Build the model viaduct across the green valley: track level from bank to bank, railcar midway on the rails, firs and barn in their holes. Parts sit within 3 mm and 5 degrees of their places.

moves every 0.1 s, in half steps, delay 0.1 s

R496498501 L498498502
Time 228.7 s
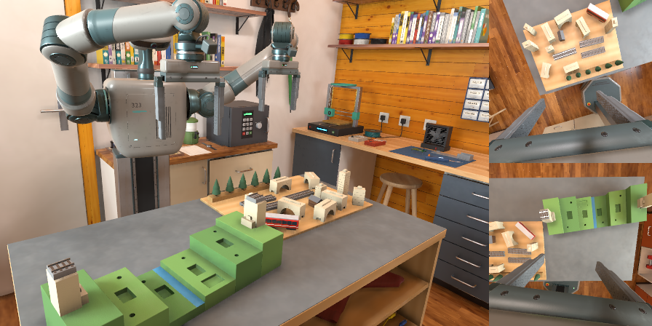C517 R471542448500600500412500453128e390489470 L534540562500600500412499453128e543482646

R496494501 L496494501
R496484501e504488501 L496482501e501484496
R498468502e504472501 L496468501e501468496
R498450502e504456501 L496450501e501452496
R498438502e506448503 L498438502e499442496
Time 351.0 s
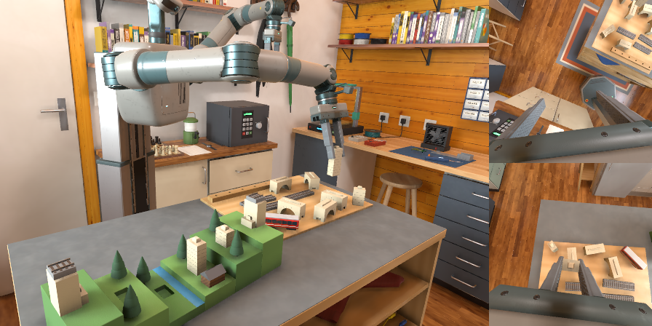C517 R581571517520594471416501446035e499498482 L532508650500600499466499406128e485447717

R408462391502532502500
R406466390502532502500
R406470388501534504500
R404474388499534504500
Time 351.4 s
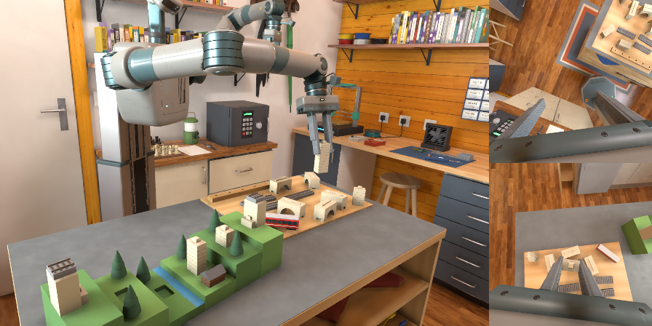C517 R564562498514594468407502464035e488493464 L532508650500600499466499406128e485447717

R404478388500534502500
R404480388500534502500
R404484388500534502500
R404484388500534502500e422484439
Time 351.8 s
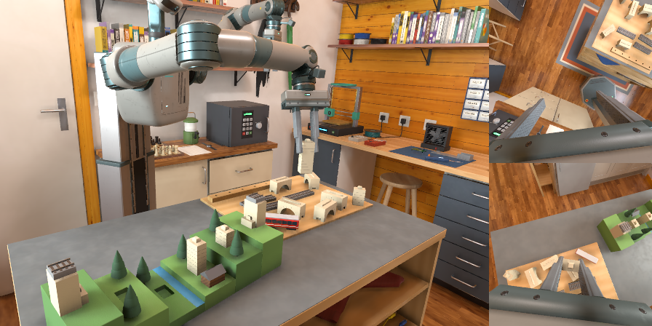C517 R547558480507594466402501482035e474491450 L532508650500600499466499406128e485447717

R404488390500534502500e415486440
R404490390502534502500e413488444
R404492390502534502500
R404494390502532502500
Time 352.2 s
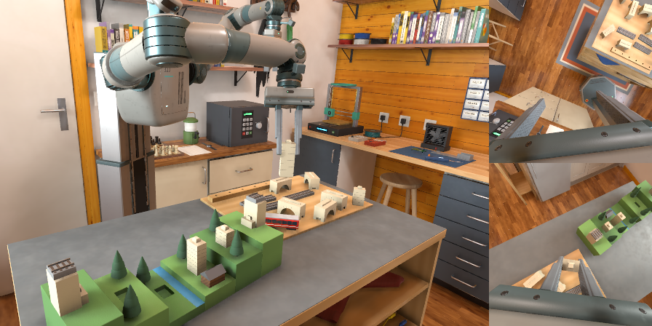C517 R533555464501594465400501499035e459489438 L532508650500600499466499406128e485447717

R404496390500532502500
R406496390500532502500
R406498390500534502500
R406500390500534502500
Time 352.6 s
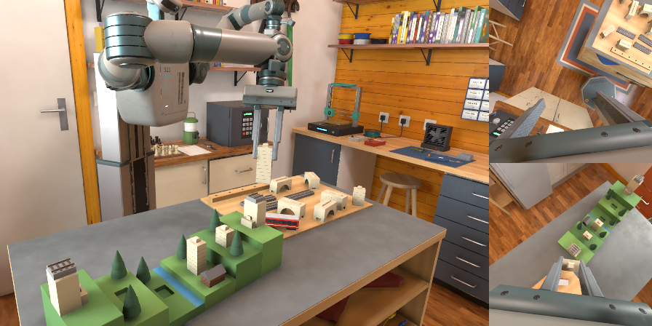C517 R515553443493594467402500521035e442491430 L532508650500600499466499406128e485448717

R406504390500534500500e407508471
R404506392500532500500e406508475
R406514392500532500500
R405522394500532502500
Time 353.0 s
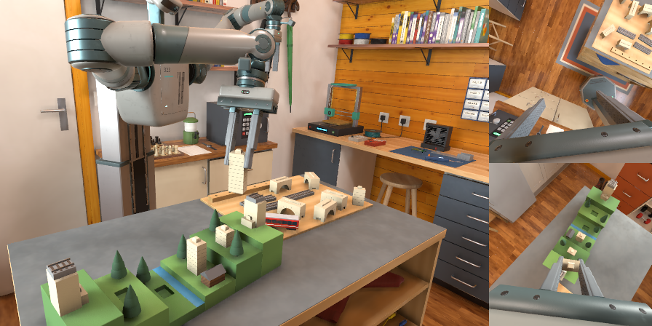C517 R498553425487594469408500539035e425493424 L532508650500600499466499406128e485448717

R409536395500532502500
R411550397500532502500
R416564404500530500500
R422578409498528500500
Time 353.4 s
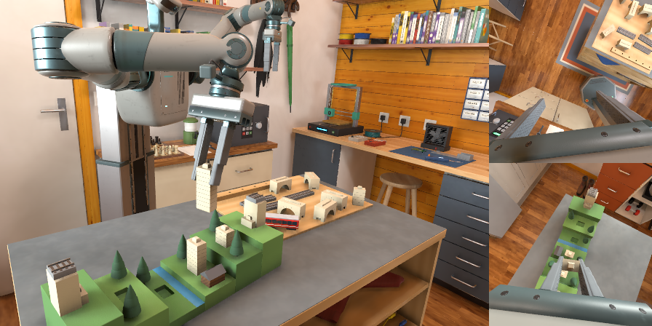C517 R482558408481594472417500556035e411498421 L532508650500600499466499406128e485448717

R430594420498524500500
R439606429498520500500
R455610445500516500500e474526498
R471604462500510500500e486516500
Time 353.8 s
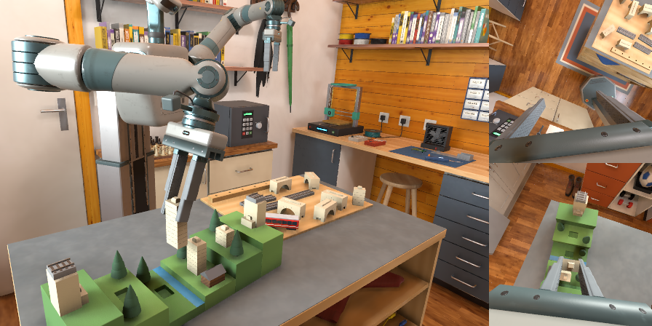C517 R470572395477594475426500568035e402504420 L532508650500600499466499406128e485448717

R485588478500506500500e494514499
R493566489
R497542494
hold
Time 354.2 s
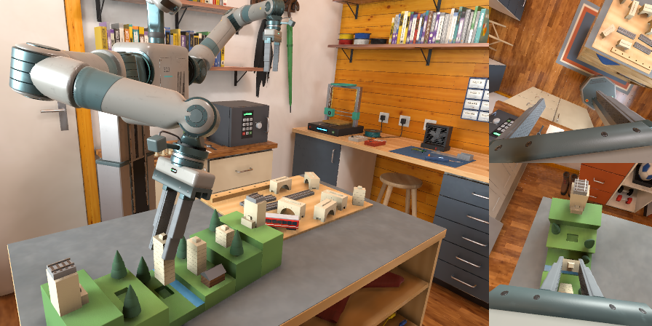C517 R466588390475594476430500571035e402507420 L532508650500600499466499406128e485448717

R501512496
hold
hold
hold
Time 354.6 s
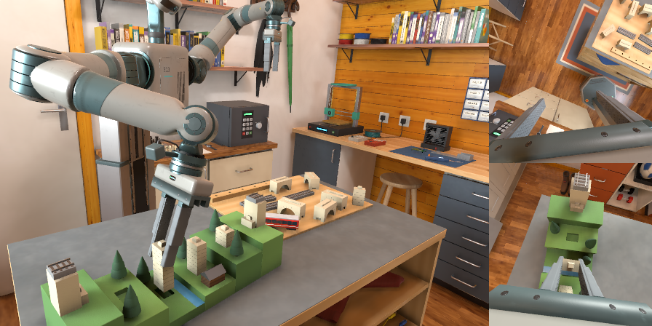C517 R465590390476594476430500571035e402508420 L532508650500600499466499406128e485448717

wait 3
R503508494498498500500
R503510494
R501514494
R501514494
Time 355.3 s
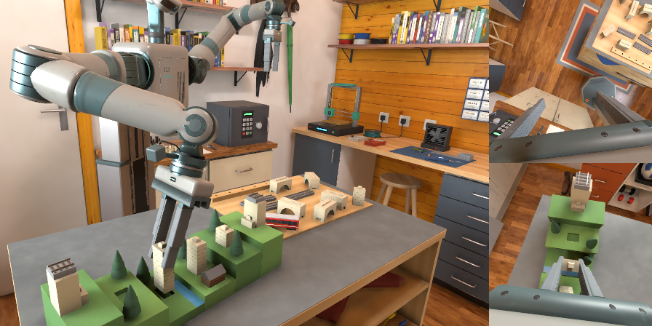C517 R465591389476594475429501571035e402508420 L532508650500600499466499406128e485448717

R501516496
R503516496
R502518498
R502516498
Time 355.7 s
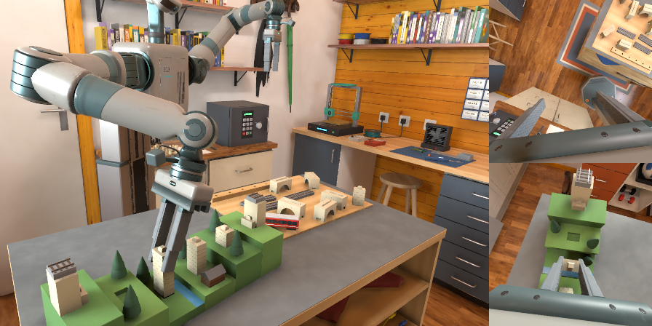C517 R465593389476594475429501571035e402509420 L532508650500600499466499406128e485448717

R502516498
R503514496
R503512496
hold
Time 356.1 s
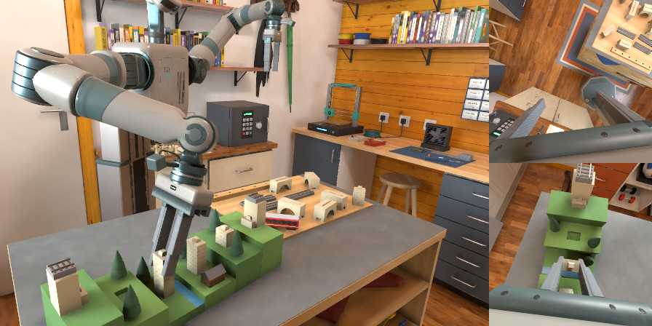C517 R465595389476594475429501571035e402509420 L532508650500600499466499406128e485448717

hold
R500504498500500500512
hold
R501502496
R503500496
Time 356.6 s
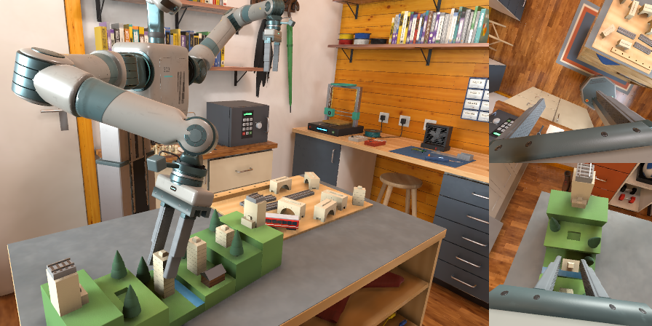C517 R465595389476594475429501571047e403510420 L532508650500600499466499406128e485448717

R503488496
R504474499
R511446508502502500500
R524424519502506498500
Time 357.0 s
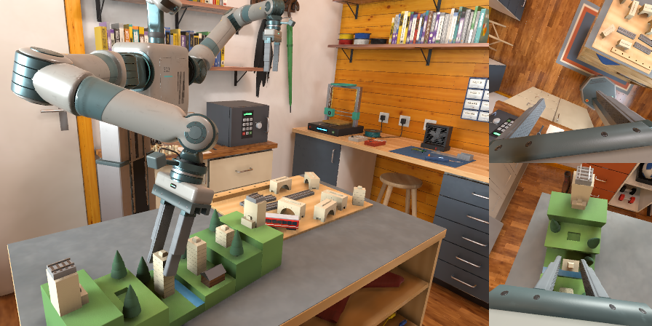C517 R466593389476594475429501571047e402509420 L532508650500600499466499406128e485448717

R547414541505510497500
R568418562507514493500e536466503
R586430578509516491500
R595444586509520491500
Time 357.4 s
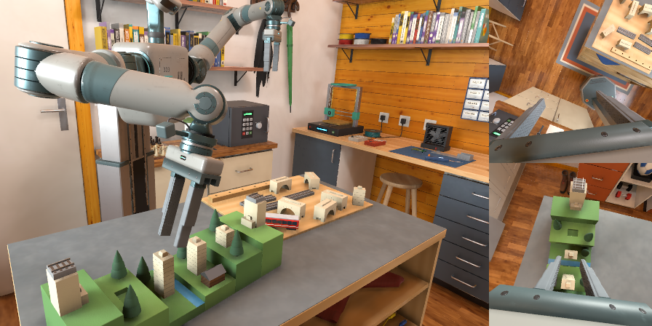C517 R472580395477595478433501574047e405505420 L532508650500600499466499406128e485448717

R598458592511522491500
R602472595512522489500
R604484597510522487500
R608492597510522487500
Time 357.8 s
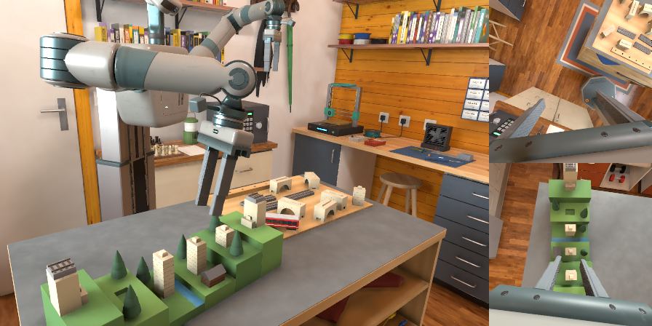C517 R488571411480597485442501582047e417501422 L532508650500600499466499406128e485448717

R608498597510522487500e582486519
R610502598510522487500e582484523
R610506598508522485500
R608506597508522485500
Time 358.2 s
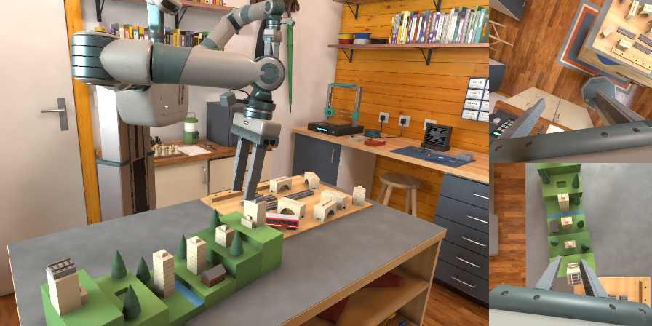C517 R506569427486599492453500588047e431500425 L532508650500600499466499406128e485448717

R608506597506522485500
R608506597506522485500
R610508598506522485500
R610510596506522485500
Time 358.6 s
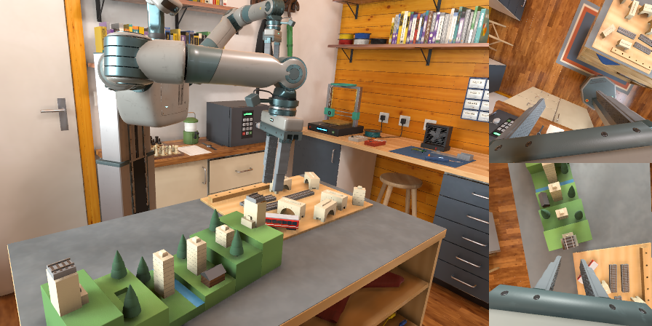C517 R524570444494600497465501594047e445500430 L532508650500600499466499406128e485448717

R610512596506522483500
R610512596504522482500e582498550
R608514595504522482500
R610514594504522484500
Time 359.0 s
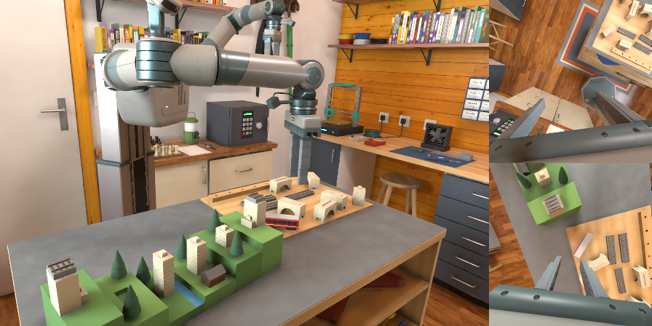C517 R542571461503600500478500597047e459501437 L532508650500600499466499406128e485448717

R608516593504522484500
R610518594502522484500
R608520593500522482500
R608522593500522482500
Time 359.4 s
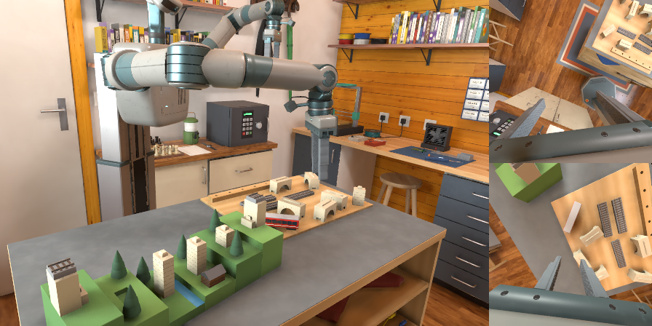C517 R561573477511599501491500600047e473502447 L532508650500600499466499406128e485448717

R609524592500522482500
R609526592500522484500
R609530592500522484500
R607534589498522484500
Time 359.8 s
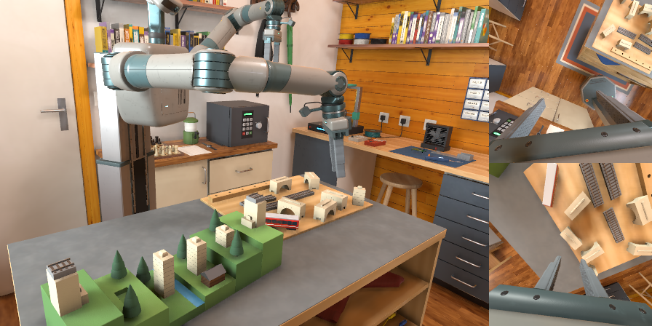C517 R579577493520598499504500600047e486505461 L532508650500600499466499406128e485447717

R603542587498522484500
R598548582496520483500
R585554570498516486500
R567556554498514488500
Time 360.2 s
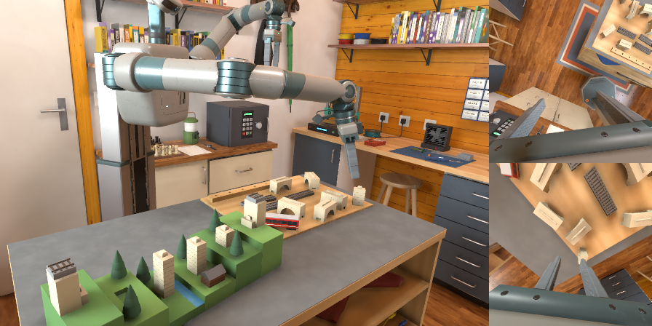C517 R596583509528596496516500599047e498510479 L532508650500600499466499406128e485447717

R544552532
R524542513
R512526502
hold
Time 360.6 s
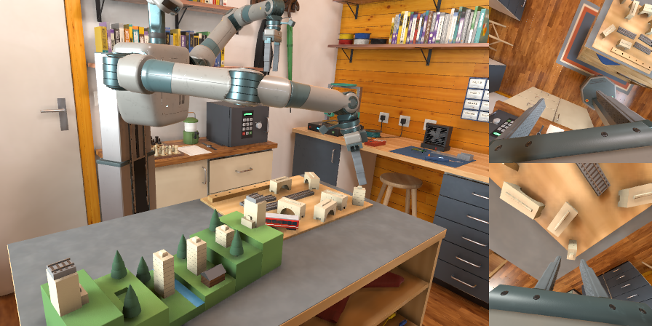C517 R605591517532594493522500597047e503516492 L532508651500600499466499406128e485447717

hold
hold
R500514498498500498488
R500524498
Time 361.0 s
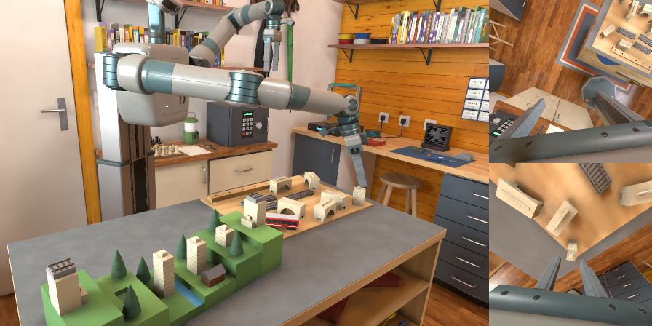C517 R605592517533594493522500597047e504517493 L532508650500600499466499406128e485447717

R500538498
R501544496
R501548496
R502548498
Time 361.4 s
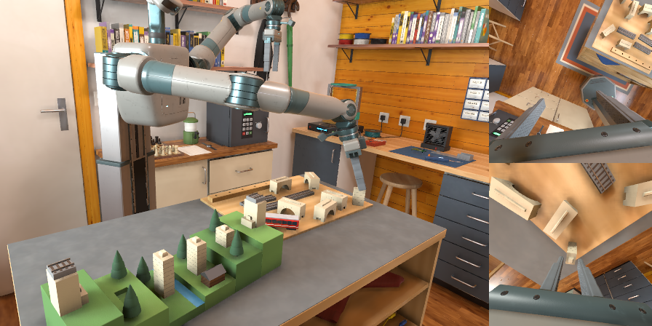C517 R605597517534594492522500597035e503520493 L532508650500600499466499406128e485447717

R500542498
R500532498
R501518496
hold
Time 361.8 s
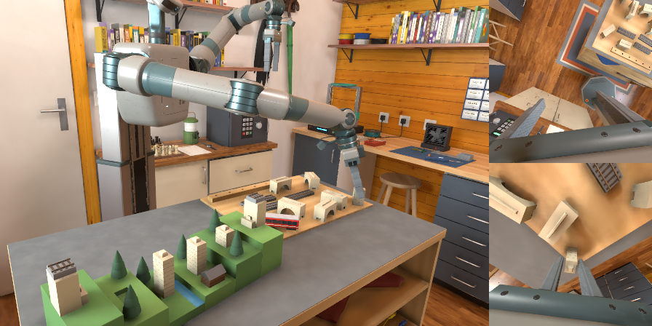C517 R605603517534594492522500597035e503524494 L532508650500600499466499406128e485447717

hold
hold
R502504498500500500465
hold
hold
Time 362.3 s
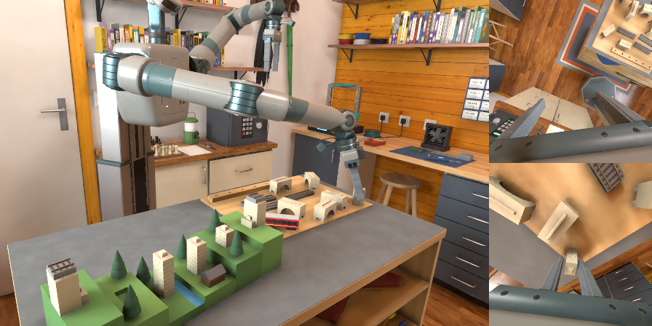C517 R605604517534594492522500597023e503524494 L532508650500600499466499406128e485447717

hold
R500496498
R501482496
R493456491500502500500
R484430482e496444469
